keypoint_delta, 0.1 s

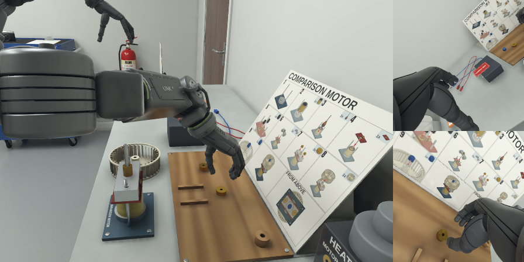R 73 340 557, -1 100 0, 100 1 -2, 31, tips 12 17 104, 18 62 105, 3 61 105, -10 62 102, -23 63 92. L -262 97 953, 0 100 0, -99 0 -16, 81, tips 13 10 103, 18 -89 104, 3 -90 105, -11 -90 102, -24 -88 86. Base. Camera 1266, 1 40 92, 100 -4 0

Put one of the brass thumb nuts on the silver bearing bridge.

R500504500498501500507500500t500500500r500500500l500500500 L500500500 B500500500
